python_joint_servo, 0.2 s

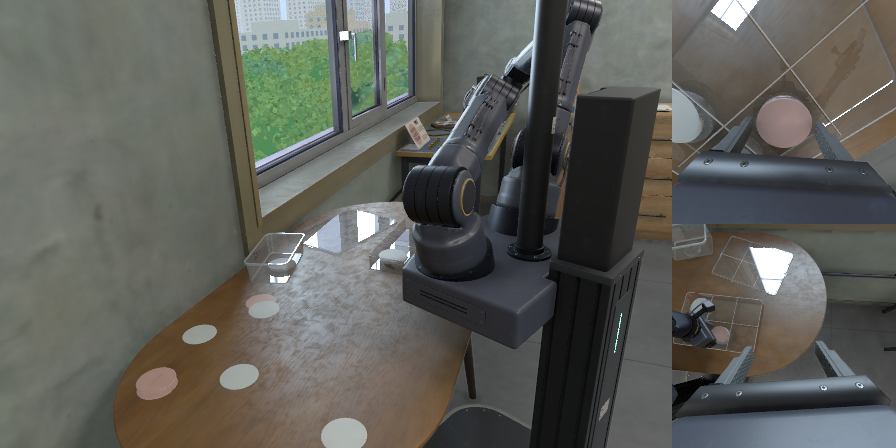R joints 71 9 28 95 14 57 -87, 398 -474 1064, 43 27 -86, 53 -84 0, 88. L joints -78 87 -39 85 48 44 -2, 333 -187 783, 0 0 -100, -42 -91 0, 88. Torso joints 549. Base. Camera -460 919 1398, 70 -61 -37, -68 -73 -6
right.servo_j([1.245, 0.158, 0.485, 1.666, 0.248, 0.993, -1.525])
right.gripper.move(0.088)
left.servo_j([-1.355, 1.510, -0.676, 1.475, 0.840, 0.766, -0.033])
left.gripper.move(0.088)
torso.move(0.549)
base.move(0.000, 0.000, 0.000)

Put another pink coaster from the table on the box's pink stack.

left.servo_j([-1.355, 1.508, -0.675, 1.477, 0.840, 0.764, -0.034])
